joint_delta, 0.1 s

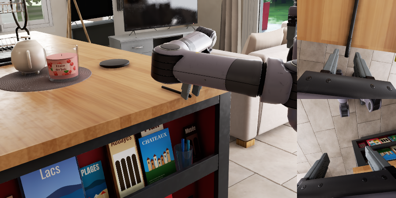R joints 120 43 -81 116 -56 106 -100, 314 -172 1035, 0 0 -100, 0 100 0, 94. L joints 98 38 -91 103 80 -84 -114, 502 163 887, 32 0 -95, 1 -100 1, 40. Torso joints 254. Camera -361 941 1272, 78 -54 -33, -59 -81 -5

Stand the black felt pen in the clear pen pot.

L491498496496490509498495
